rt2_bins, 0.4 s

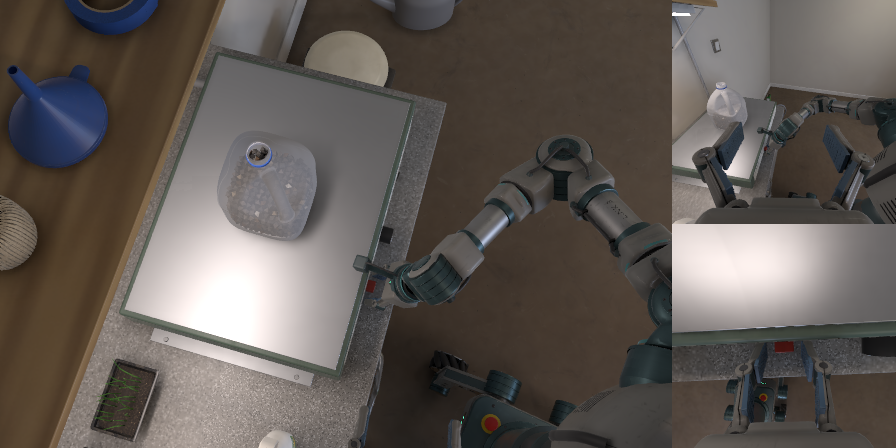R 470 -144 895, 41 6 -91, 14 -99 0, 44. L 349 76 1348, 26 -94 -23, -96 -27 4, 96. Base. Camera 404 140 2258, 13 -26 -96, -91 -42 -1

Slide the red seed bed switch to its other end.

0 128 128 128 128 128 128 223 128 128 128 128 128 128 0 128 128 128
